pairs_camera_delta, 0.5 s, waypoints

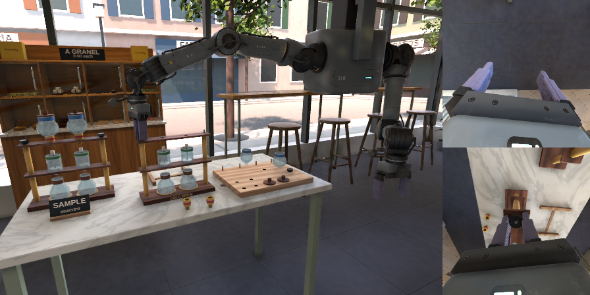R -302 -43 981, 2 97 25, -64 -18 75, 27. L 609 170 937, 2 97 25, 98 -7 20, 94. Base. Camera 1181, -2 -97 -25

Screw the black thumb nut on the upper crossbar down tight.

R: position x=-1 y=+0 z=+0 rotation rx=+0.0 ry=+0.4 rz=+0.2 grip=+15 | L: position x=+0 y=+0 z=+0 | base forward=+0 left=+0 turn_left=+0.0
